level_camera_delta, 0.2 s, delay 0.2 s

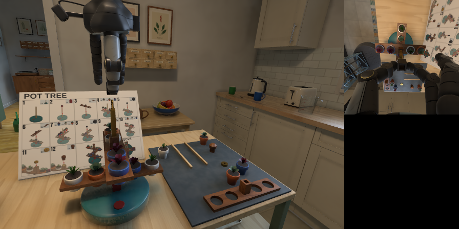R -142 58 421, -1 100 2, -38 -3 92, 19, tips 0 -22 175, 30 94 176, 0 20 177, -30 95 176. Camera 399, 2 29 96, 100 -5 0

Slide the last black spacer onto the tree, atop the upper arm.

R501511499499500501485t500508497i500500500m500486495r500500500
